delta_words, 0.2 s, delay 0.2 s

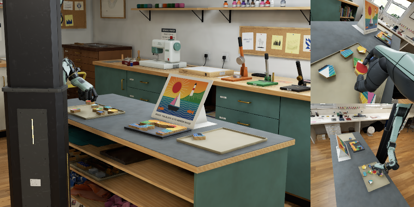R -406 535 2720, 10 98 17, 85 1 -53, 25, tips 22 26 129, 22 86 131, 8 54 76, -13 51 68. Base. Camera 599, 0 20 98, 100 0 0

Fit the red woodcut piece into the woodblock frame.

R right 65 up 5 near 64 ccw 11 close 15t500507498i501492498m500499501r500499501 B500500500
